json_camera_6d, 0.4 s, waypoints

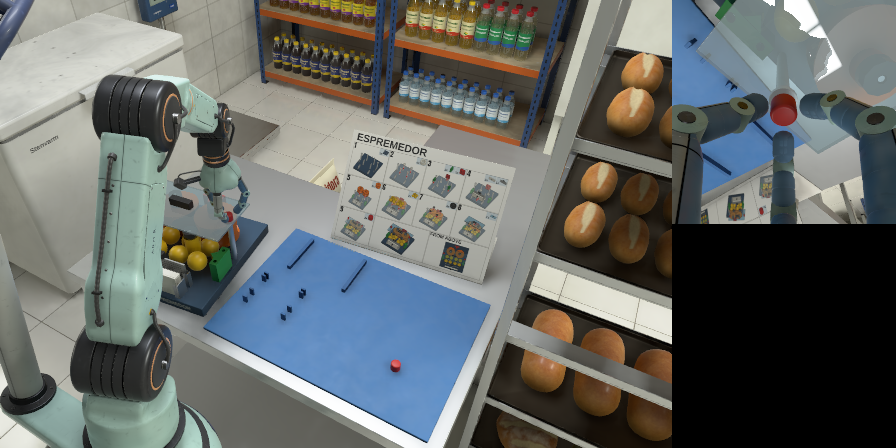R -260 -31 1298, 1 73 68, 9 -68 73, 28, tips 0 -22 146, 19 11 146, -19 11 146. Base. Camera 1022, 1 -75 -66
{"arm": {"position": [-0.260, -0.031, 1.298], "rotation": [-0.996, -0.052, 0.071, 0.087, -0.680, 0.728], "gripper": 0.028, "thumb": [0.000, -0.022, 0.146], "index": [0.019, 0.011, 0.146], "middle": [-0.019, 0.011, 0.146]}, "base": [0.000, 0.000, 0.000]}

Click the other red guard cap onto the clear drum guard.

{"arm": {"position": [-0.224, -0.035, 1.256], "rotation": [-0.997, -0.043, 0.066, 0.077, -0.676, 0.733], "gripper": 0.038, "thumb": [0.000, -0.027, 0.146], "index": [0.024, 0.013, 0.147], "middle": [-0.024, 0.014, 0.146]}, "base": [0.000, 0.000, 0.000]}
